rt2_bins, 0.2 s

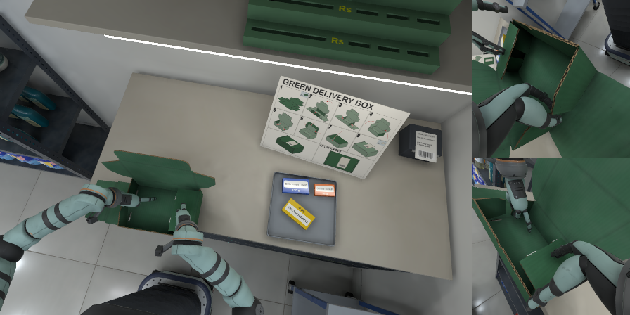R 448 -91 946, -17 10 -98, 93 33 -13, 81, tips 13 -8 104, 18 86 105, 5 94 104. L 510 125 875, 27 31 -91, -11 95 29, 35, tips 14 -32 105, 18 -42 100, 2 -117 96. Base. Camera 384 -277 1861, 34 6 -94, 19 -98 1

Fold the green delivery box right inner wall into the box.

0 124 128 125 142 114 119 31 128 128 128 128 128 128 127 126 128 128 128 128 128 128 128 193 128 128 128 128 128 128 128 128 128 128 128 128
